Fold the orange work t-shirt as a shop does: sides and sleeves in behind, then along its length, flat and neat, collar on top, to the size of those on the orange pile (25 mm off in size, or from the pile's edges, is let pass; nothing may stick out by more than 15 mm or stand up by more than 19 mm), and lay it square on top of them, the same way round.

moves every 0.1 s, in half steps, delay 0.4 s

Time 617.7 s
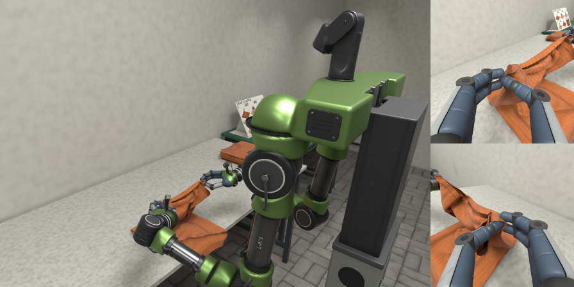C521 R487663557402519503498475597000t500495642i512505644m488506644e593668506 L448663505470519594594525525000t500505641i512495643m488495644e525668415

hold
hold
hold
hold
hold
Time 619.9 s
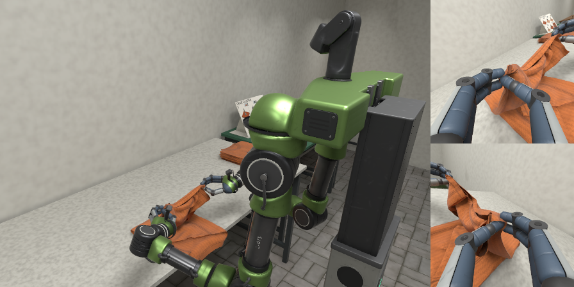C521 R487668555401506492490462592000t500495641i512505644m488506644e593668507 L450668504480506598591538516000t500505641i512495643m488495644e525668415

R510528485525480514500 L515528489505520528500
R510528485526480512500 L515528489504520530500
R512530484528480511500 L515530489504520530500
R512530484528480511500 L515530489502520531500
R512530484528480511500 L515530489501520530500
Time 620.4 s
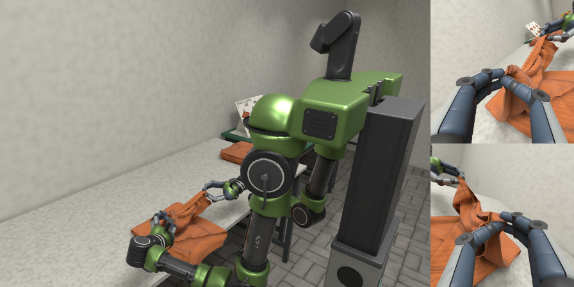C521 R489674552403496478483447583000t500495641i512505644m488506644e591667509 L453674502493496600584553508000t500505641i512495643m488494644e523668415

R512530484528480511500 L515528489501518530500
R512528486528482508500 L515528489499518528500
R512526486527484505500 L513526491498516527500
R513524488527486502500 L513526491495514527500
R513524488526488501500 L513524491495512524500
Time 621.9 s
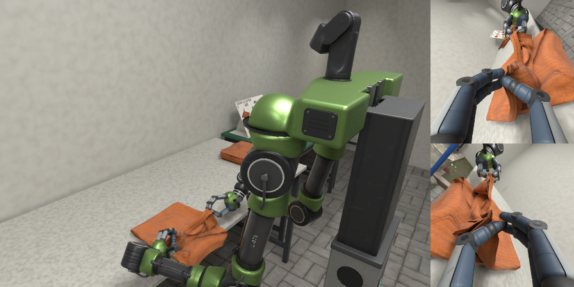C521 R495690544415505447471412538000t500496641i512504644m488506644e589667511 L461690497526505596545588483000t500504641i512495643m488494644e519667416

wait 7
R504500501504498501500 L503502497500502503500
R509504502507496501500 L503504497499504507500
R510506504510496501500 L502508494499504510500
R513508503511496499500 L504508493498504511500
R515510505513496500500 L505510491497504513500
R516510503514494502500 L508510491495506515500
R516512503516494500500 L508512491495506515500
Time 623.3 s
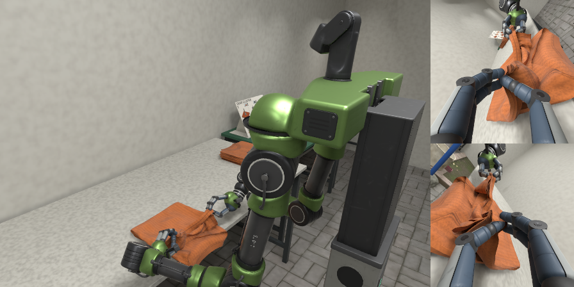C521 R496690545416506446471411535000t500496641i512504644m488506644e589667511 L461690497527506596542589483000t500504641i512495643m488494644e519667416

R517512502516494500500 L509514489495506515500
R520514501517494499500 L508516488494506516500
R521516503518494500500 L509516487496506517500
R523516501518494500500 L512516486496504517500
R523516498518496500500 L513516485496504517500
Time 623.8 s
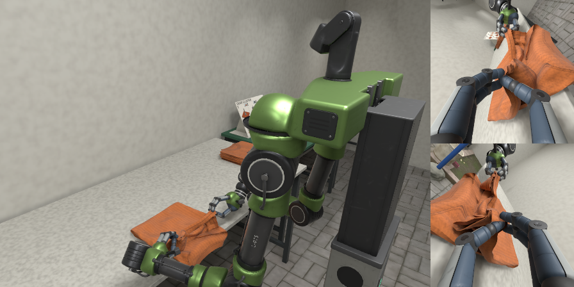C521 R499693546418511444470408525000t500496641i512504644m488506644e590667511 L462693495530511595533592479000t500504641i512495643m488494644e520667416

R521516497518496500500 L512514486496504517500
R518516497518496500500 L512514486496504517500
R517514499518496500500 L512516489494504516500
R515514495516496500500 L511516491494504516500
R514514496516498500500 L509514492495502515500
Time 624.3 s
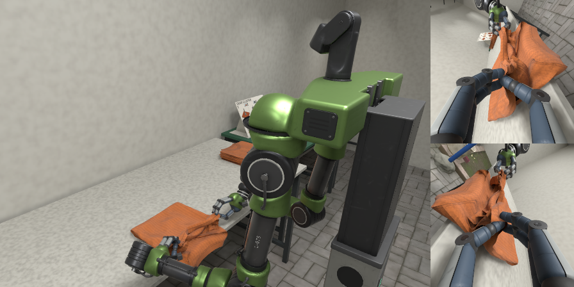C521 R503697546420519443469406512000t500496641i512504644m488506644e591667509 L464697492532518593521594475000t500504641i512496643m488494644e523668415

R512512495513498500500 L509512492495502515500
R510510495513498500500 L509510492495502512500
R507508495510498501500 L507508495496502510500
R505506497
hold
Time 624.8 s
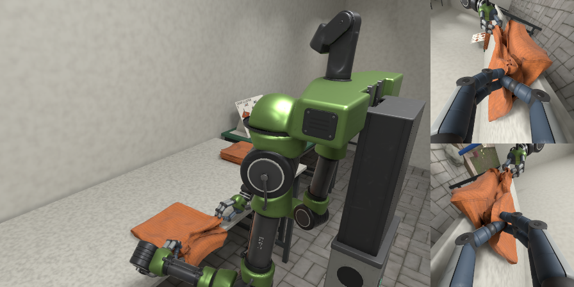C521 R506700546421526444469405500000t500496641i512504644m488506644e594668506 L466700491531525592509595471000t500504640i512496643m488494644e527668414

hold
hold
hold
hold
hold
hold
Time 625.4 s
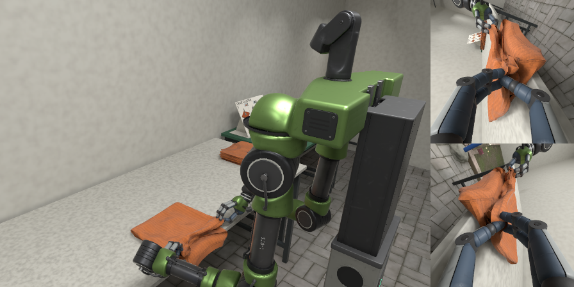C521 R507702545422528444469405495000t500496641i512504644m488506644e595668504 L467702490531528591504595469000t500504640i512496643m488494644e529668413

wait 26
R503500497503500500500 L504500495500500503500
R504500495506500500500 L507502495498500506500
R507502492508500499500 L509502492496500507500
R508504491510500498500 L511502494495500509500
R508504491511500496500 L511504494496502510500
R508506491513498498500 L511506494496502510500
R508506491513498498500 L511506491495502512500
R509506489513498498500 L511506491494500510500
R511508491511500496500 L511506494494500510500
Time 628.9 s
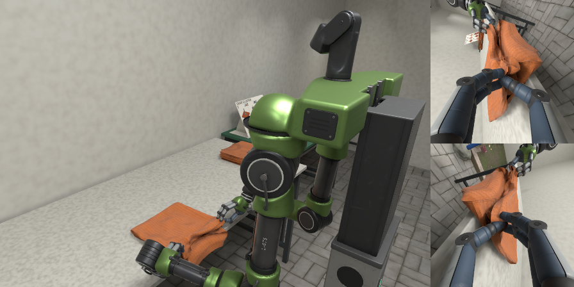C521 R508703544422532446468406490000t500496641i512504644m488506644e596668502 L468703489530532590500594467000t500504640i512496643m488494644e531668412

R509508492511500496500 L511508494492500509500t500479487
R508508494511500496500 L511508494492500509500
R507508492510500495500 L508508494492500509500
R507506492510500495500 L507506495493500508500
R505506494 L505506497495500506500
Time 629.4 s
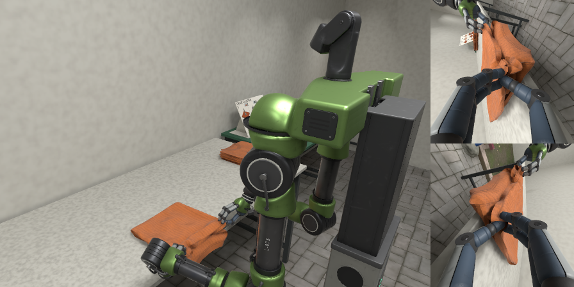C521 R510705542424539448466408481000t500496641i512504644m488506644e599668499 L470704487528538588492592463000t500504640i512496643m488494644e535668410

R504502495504500498500
hold
hold
hold
hold
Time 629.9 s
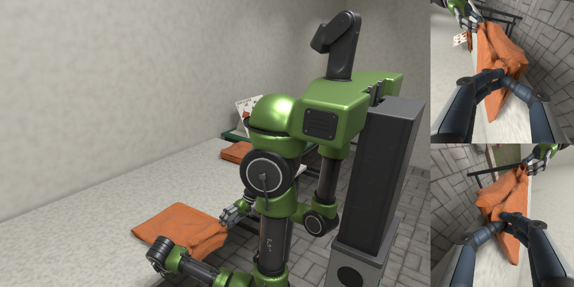C521 R511706541425544451463410476000t500496641i512504644m488506644e600668497 L471706487526543586488590459000t500504640i512495643m488494644e537668409

R503498500499498504500 L501498498503502500500
R503496500496498507500 L500494497507502498500
R503492503494496510500 L500492497511502496500
R503490503492496512500 L498490496514502496500
R503488503490496515500 L498488496518504494500
R504488501488496516500 L498488496518504494500
R504486501488494516500 L498486496519506493500
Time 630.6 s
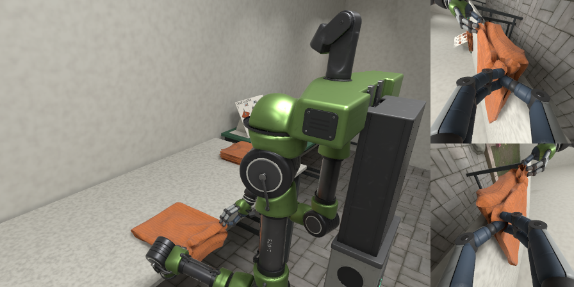C521 R511706541424542450466409477000t500496641i512504644m488506644e600668497 L471706486526542587488591460000t500504640i512495643m488494644e537668409

R503486503488494516500 L498486496519506493500
R502484504488492516500 L498484496519508493500
R502486504488492516500 L497484497519508493500
R502484507490492515500 L497484497518508494500
R502484504490494515500 L495484496517506496500
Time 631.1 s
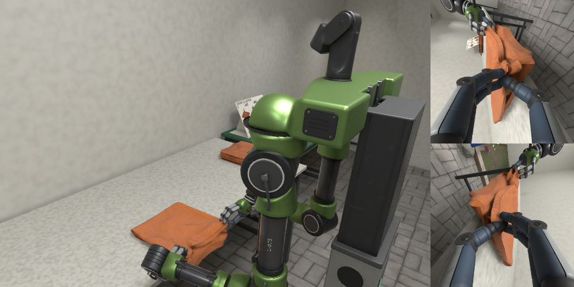C521 R512703542422529444476404483000t500496641i512504644m488506644e599668498 L471703486531529591491596472000t500504640i512496643m488494644e537668410

R502486504491494513500 L495486496514506496500
R502488501491494511500 L497488497512504495500
L498492499508504497500
R502496501497498503500
hold
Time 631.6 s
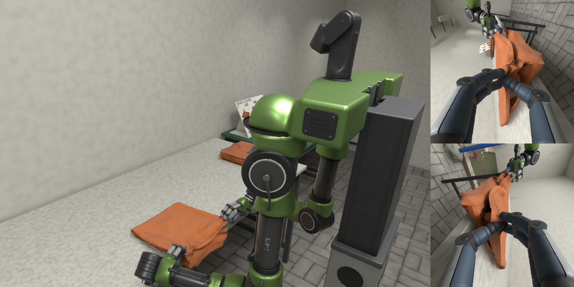C521 R512700543423515438489401491000t500496641i512504644m488506644e597668501 L470700485537515592494599487000t500504641i512496643m488494644e533668412

hold
R501498498
hold
hold
hold
hold
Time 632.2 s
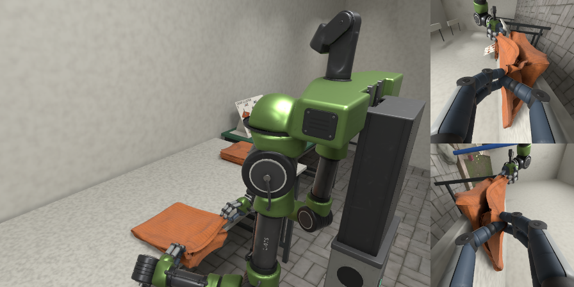C521 R512699543424511437492401493000t500496641i512504644m488506644e596668503 L470699485539511592496599490000t500504641i512496643m488494644e531668412

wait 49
R501502498503502497500 L501502498497498500500
R503504497505502494500 L501504498495496503500
R503508497507504492500 L503508500490496505500
R503508497508504491500 L504510498488496505500
R503510497509504489500 L504510498486496507500
R501510498510506488500 L503510497485494505500
R503512497510506488500 L503512500485494505500
R503512497510506488500 L503512500485494505500
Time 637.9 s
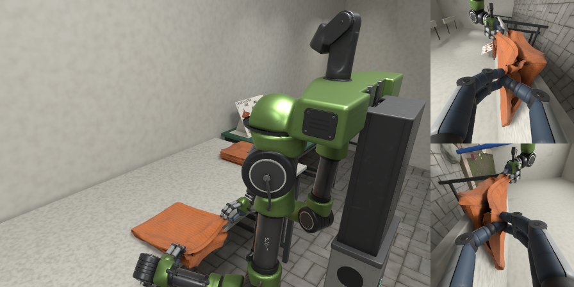C521 R512700543423515438488401491000t500496641i512504644m488506644e597668502 L470700485537515592494599486000t500504641i512496643m488494644e532668412

R501512496510506488500 L503512500483496507500
R501510496510506485500 L504510498483494507500
R501510496510506485500 L503510500483496507500
R500510494510504485500 L504510501485494505500
R499510492510504488500 L504508501485496505500
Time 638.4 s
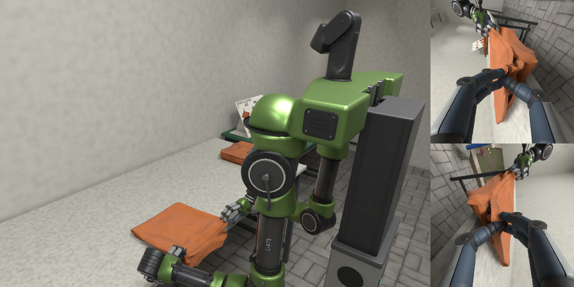C521 R512703543422527443478404484000t500496641i512504644m488506644e598668499 L470703485532527591491596474000t500504641i512496643m488494644e535668411

R498508493509504489500 L504508501486496504500
R500508494506504490500 L503508500488496505500
R500506494506504490500 L504506501489496504500
hold
hold
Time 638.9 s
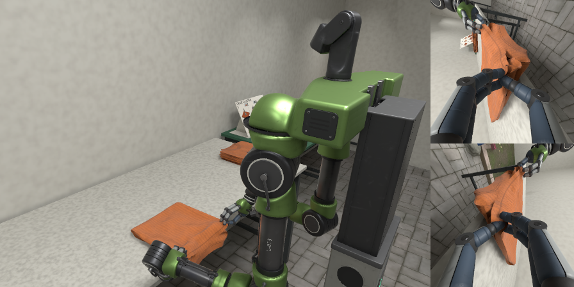C521 R512705542424538448469408478000t500496641i512504644m488506644e599668498 L470705486528538588488592464000t500504641i512496643m488494644e536668410

L501500498
hold
hold
hold
hold
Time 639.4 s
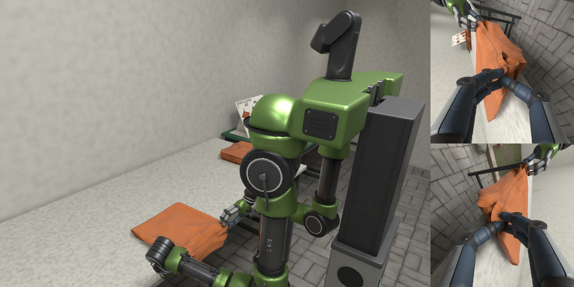C521 R511707541425544451463410476000t500496641i512504644m488506644e600668496 L471707486525544586488590458000t500504641i512495643m488494644e537668409

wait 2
R498494499 L503496500
R497492497501500498500t500516491i500487493m500486493 L502492501499500502500t500485492i500513494m500513494
R497490497t500501500i500499499m500498499 L503488503497500500500t500499500i500501500m500502500
R497490497503498497500t500489504i500509502m500508502 L503488503t500511504i500490502m500491502
R498488499t500485505i500513503m500511503 L503488500497500500500t500514505i500487503m500489503
R500488497t500486504m500510502 L503490500t500514504i500489502m500490502
R501490498501500498500t500491502i500509501m500508501 L501490498496500502500t500509502i500492501m500492501
R501492498503500497500t500496500i500504500m500504500 L501492498
R503494500t500496500i500504500m500504500 L500492497t500503500i500496500m500496500
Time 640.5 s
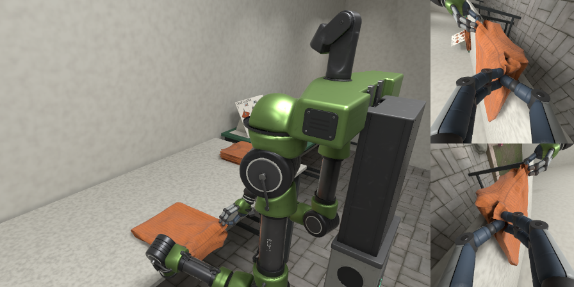C521 R511705541425545451462411475000t500494642i512508645m488508645e600668497 L471705486525545586488589457000t500507642i512493645m488492645e537668409

R506494502i500503500m500503500 L500494494t500503500i500496500m500496500
R509494505t500496500i500504500m500504500 L498494490t500504500i500496500m500496500
R512494508 L496494486i500497500m500496500
R513494506t500496500i500505500m500505500 L495494485t500504500i500496500m500496500
R515494507 L496496483
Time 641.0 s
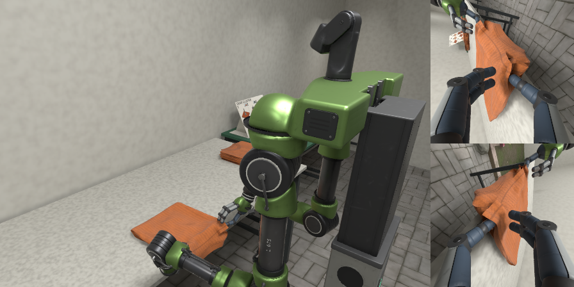C521 R511704541426547451461412474023t500479646i512519647m488519647e600668497 L471704486525547585487588455024t500521646i512480646m488481647e537668409

R513496509t500495500i500505500m500505500 L496496486t500504500i500495500m500496500
R512496508t500497500m500503500 L496496486
R512496508t500495500i500505500m500505500 L496496486t500505500i500495500m500495500
R512496508i500503500m500503500 L496494486t500503500i500497500
R511496509t500495500i500505500m500505500 L496494486t500505500i500495500m500495500
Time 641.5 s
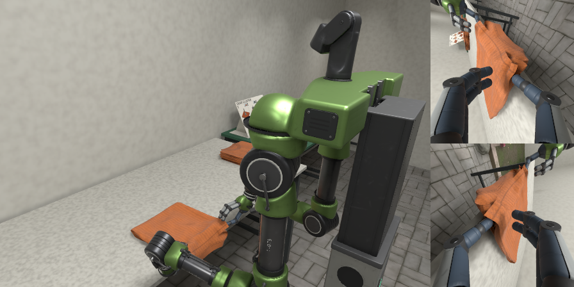C521 R513703542426547451461412474034t500474646i512525647m488525647e600668497 L470703484525547585487588455034t500526646i512475647m488475647e537668410

R511494509i500503500m500503500 L495494488i500497500
R509494508t500495500i500505500m500505500 L495496488t500505500i500495500m500495500
R510496506m500504500 L496496489
L497498492
R506498502
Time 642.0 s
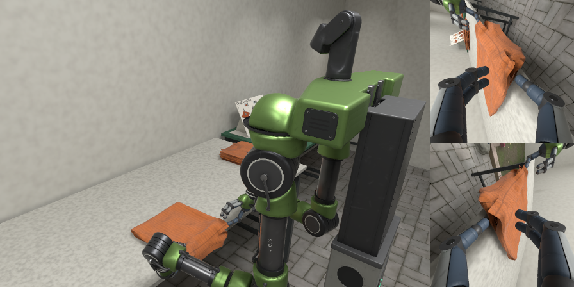C521 R515702544426547451461412474045t500468646i512531647m488531647e600668497 L469702481525547585487588455046t500532646i512469647m488469647e537668410

L500498497
hold
hold
hold
R501506496499502502500t500498500i500502500m500502500 L502508501t500502500i500498500m500498500
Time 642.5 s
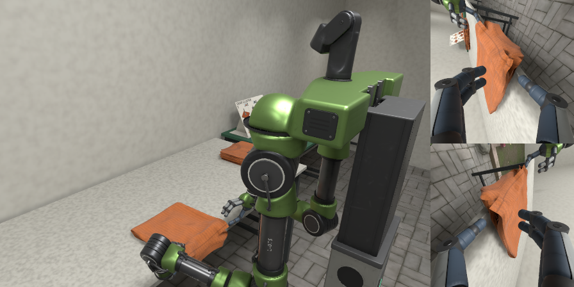C521 R517701546426547451461412474055t500463646i512535647m488535647e599668497 L468701479525547585487588455055t500536646i512465647m488465647e537668410

R501514493t500496500i500504500m500504500 L500516506502498501500t500504500i500496500m500496500
R501520490497504503500 L501520508503498500500i500496500m500496500
R499522489497504503500t500497500i500504500m500504500 L502520510503496500500t500503500i500496500m500496500
R498520490497506503500t500497500i500504500m500504500 L504518511503496500500t500504500i500496500m500496500
R496516489t500496500i500504500m500504500 L504518511503496500500t500504500i500496500m500496500
R496514489500506503500t500496500i500504500m500504500 L505514510503496500500t500504500i500496500m500496500
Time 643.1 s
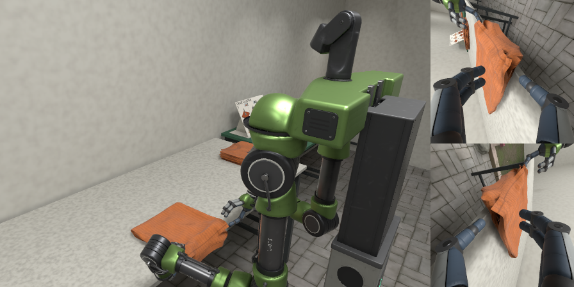C521 R517703545426546452461411475060t500461646i512538647m488538647e600668497 L468703480525547585487589455060t500539646i512462647m488462647e537668410

R495512488t500496500i500504500m500504500 L506512511503496500500t500504500i500496500m500496500
R494510489499506504500t500496500i500504500 L508508512503494500500
R492506488497506503500t500496500i500504500m500504500 L507508514504494498500t500504500i500496500m500496500
R491506487497506503500 L508506515504494498500
R489506485497506503500t500496500i500504500m500505500 L510506516504494498500t500504500i500496500m500496500
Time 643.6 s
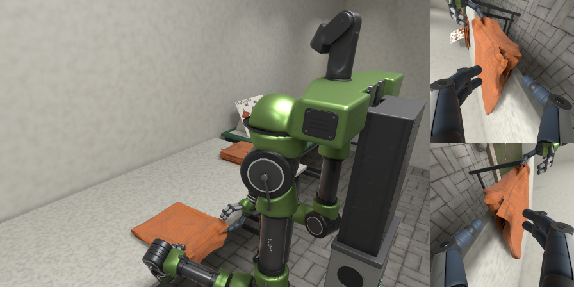C521 R516707543423544454462410477070t500456646i512543647m488543647e601668495 L468707482522545587489589457070t500544646i512457647m488457647e537668410

R489504485499506504500 L511504515503494500500i500497500m500497500
R488502487499506504500 L511502515503494500500
R488500487 L511500515
R489500485 L512500513503498500500i500499500m500499500
R489500485 L511500512
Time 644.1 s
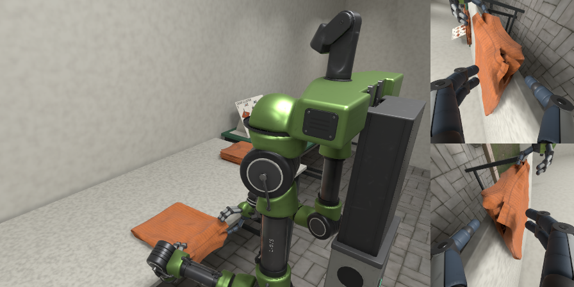C521 R513708541420542456463409480081t500451646i512548647m488548647e603668493 L469708486519542589491591459080t500549646i512452647m488452647e539668409

R491498487 L511500512
R491498487 L511498512
R493498486 L511498512
R493498486 L511498512
R493498486 L509500511
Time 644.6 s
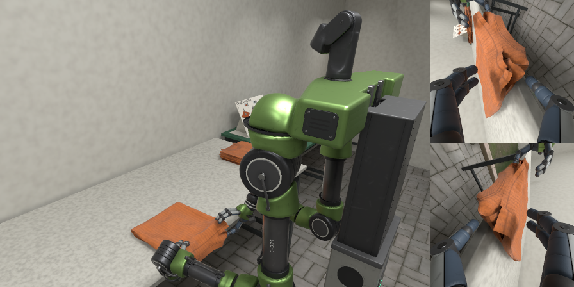C521 R511709538419541458464409481083t500449646i512549647m488550647e604667492 L471709489517541590492591460083t500550646i512450647m488451647e540667407

L508500507
hold
L503498500
R501500498
hold
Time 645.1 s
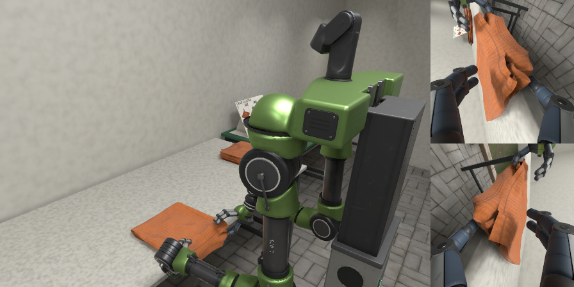C521 R509709536419541458464409481083t500449646i512549647m488550647e605667491 L473709491517541590492591460083t500550646i512450647m488450647e541667407

hold
R497498495 L505498504
R494498492 L508498509
R491496489t500503500i500498500m500497500 L512496513
R492496488t500499500i500501500m500501500 L512496513
R492494488t500504500i500497500m500497500 L512494513500498500500t500497500i500503500m500503500
R493494486t500500499i500500499m500500499 L511492512t500499500i500502500m500502500
R492492488t500504500i500497500m500497500 L511490512t500495500i500505500m500504500
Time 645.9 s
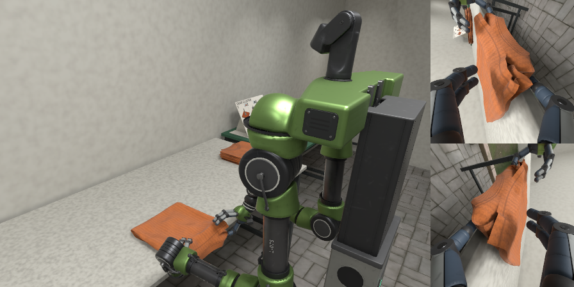C521 R508709535419541458464409481083t500449646i512549647m488550647e606667491 L474709492517541590492591460083t500550646i512450647m488450647e541667407

R493490486t500500499i500500499m500499500 L511490512t500499500i500501500m500501500
R493488486t500501500i500499500 L511488509t500496500i500503500m500503500
R495486488t500501500m500499500 L511488509t500500499i500501500m500500499
R495486490t500501500i500499500 L509486508i500501500m500501500
R497486492 L508486507t500499500
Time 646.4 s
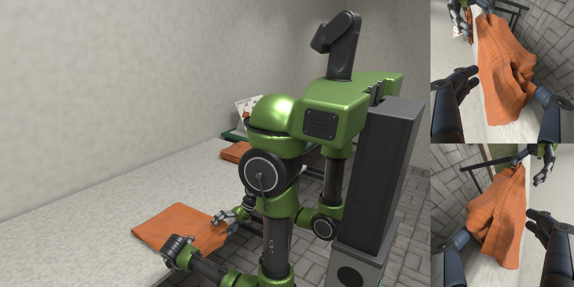C521 R506708532419541458464409481079t500452645i512548647m488548646e606667492 L476708495517541590493591460079t500548646i512453647m488453647e541667406

R497484495499500502500t500505500i500496500m500497500 L503484503t500499500i500501500m500501500
R500484497t500502500i500497500 L502484501503500500500i500501500
R501484498497500503500t500507500i500495500m500495500 L500484500t500495500i500504500m500504500
R500484500499500504500t500501500i500498500m500497500 L501484498504500501500t500497500i500503500
R500486500499500504500t500505500i500496500m500497500 L501486498504500501500t500493500i500505500m500505500
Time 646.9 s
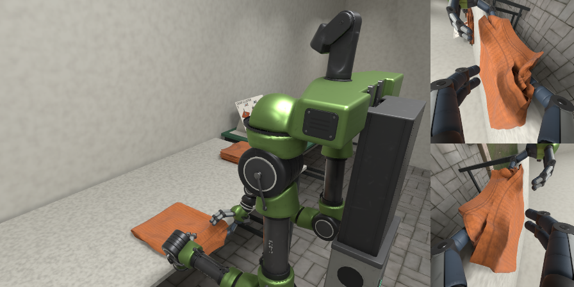C521 R504705530419541458464409481076t500453645i512547646m488547647e607667492 L478705497517541590493591460075t500547645i512455647m488454647e541667405

R500490500499500504500t500499500i500499500 L501490498506500500500t500499500i500502500m500502500
R500494500497500503500m500499500 L500494500
R500496500497500503500t500499500i500499500m500499500 L497496500t500501500
R500498503 L497498500503500500500
R499498504499500504500t500501500 L494498500503500500500t500499500m500501500
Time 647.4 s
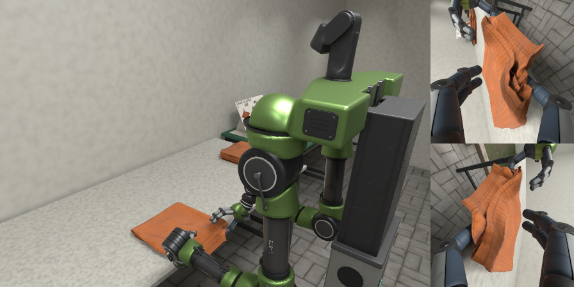C521 R504702530418539458466408482067t500458645i512542646m488542647e607667491 L478702498516539591492592462067t500542645i512458647m488458647e541667405

R499500507t500505500i500497500m500497500 L494500500504500498500i500501500
R498500509499500504500t500502500i500498500m500498500 L492498501
R498500509t500505500i500496500m500496500 L490500499503500500500t500496500i500503500m500503500
R498500509t500499500i500500501m500499500 L490500499503500500500t500499500i500501500m500501500
R499498507499500502500i500501500 L494500498i500501500m500501500
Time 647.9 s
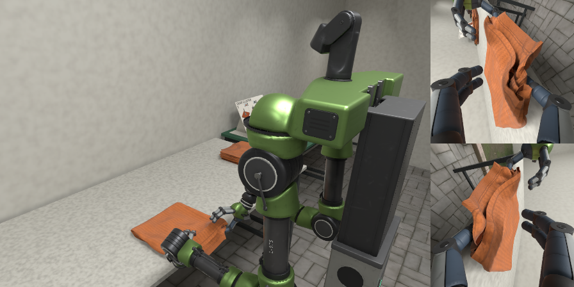C521 R504701531417536457468407484066t500458645i512541646m488541647e606667492 L477701498517537591493593464065t500541645i512459647m488459647e541667405

Ri500501500m500501500
hold
L501498498
hold
hold
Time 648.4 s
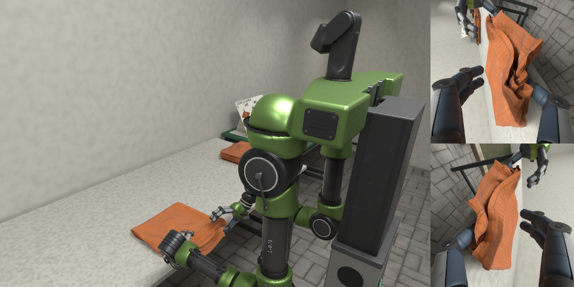C521 R503702533417534457469406484061t500461645i512539647m488538647e605668493 L475702498517535592494594466062t500539645i512461647m488461647e540667407

hold
R502500501496500499500t500503500i500498500m500498500 L497500500500500494500t500499500i500501500m500501500
R500500503490500496500t500507499i500495499m500495499 L494500500498500487500
R500502506485502495500t500503500i500497500m500497500 L492500501496500480500t500495500i500504500m500504500
R499502507484502494500t500509499i500492499m500492499 L492502501494498479500t500498500i500503500m500503500
R501504508484502494500t500500501i500499501m500499501 L493502499494498479500t500494499i500505499m500505499
R502502507481500494500t500500501 L494502498496498480500t500499500i500502500m500502500
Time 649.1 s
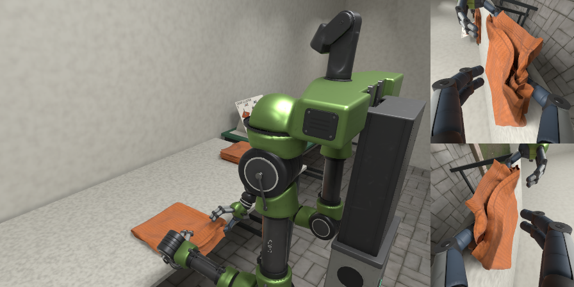C521 R503702533417534456469406486060t500461645i512538647m488538647e605668493 L475702498517534592495594466062t500540645i512461647m488461647e539667407

R502502504483500496500i500501501m500501501 L496502499496500480500
R503504503482502493500t500501500i500499500m500499500 L496502499496500480500t500500501
R503504503484502494500t500505499i500496499m500496499 L497502500494500479500i500501500m500501500
R503504503484502494500t500504500m500496500 L497502497496498480500t500497500i500503500m500503500
R503504500t500506499i500495499m500495499 L500502497t500494499i500505500m500504500
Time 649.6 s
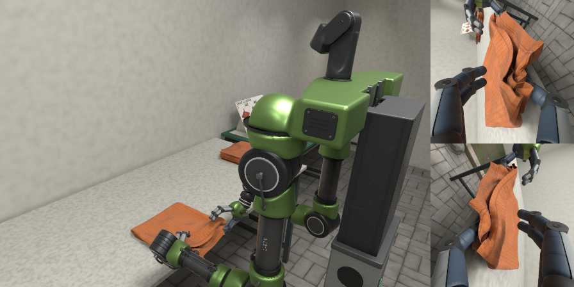C521 R503702535418532453465406498051t500465646i512534647m488534647e601668496 L473702498522535591509592463053t500535645i512465646m488465646e534668410

R503504500t500513497i500490498m500490498 L500504497t500496500i500503500m500503500
R504506498t500502500i500499500m500499500 L503504497503500500500t500494499i500505499m500505499
R504506498502500501500t500508498i500494499m500494499 L504504495503500503500t500488497i500510498m500510498
R504506498t500497501i500500501m500500501 L504504495t500498500i500502500m500501500
R504504498503500503500t500503500i500497500m500497500 L504504495502500504500t500494499i500505500m500505500
